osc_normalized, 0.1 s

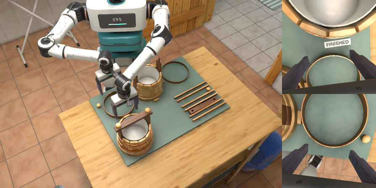R 399 -56 69, 0 0 -100, 49 -87 0, 112. L 564 35 70, 0 0 -100, 49 -87 0, 112. Base. Camera 1320 127 1282, -58 -1 -81, 2 100 -2

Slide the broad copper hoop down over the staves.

[0.000, 0.001, -0.035, 0.000, 0.000, 0.000, -0.75, -0.006, -0.002, -0.037, 0.000, 0.000, 0.000, -0.75, 0.000, 0.000, 0.000]
